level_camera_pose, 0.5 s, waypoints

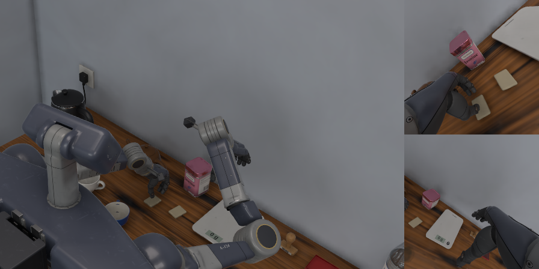R 171 1062 1252, 0 100 0, 62 0 79, 96, tips 15 -12 123, 21 106 124, 4 106 125, -13 107 122, -28 104 102. L -29 1363 1450, -3 100 -4, -67 -5 -74, 27, tips 15 -26 125, 23 -68 126, 6 -68 126, -10 -40 66, -22 -39 60. Camera 1402, 6 60 80, 100 -10 0
R543765563500600500562500579096t500500500i500500500m500500500r500500500l500500500 L493841613497600496433495426027t500500500i500500500m500500500r500500500l500500500

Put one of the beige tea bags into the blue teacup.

L493848613497600496433495426016t500494500i500506500m500506500l500500499
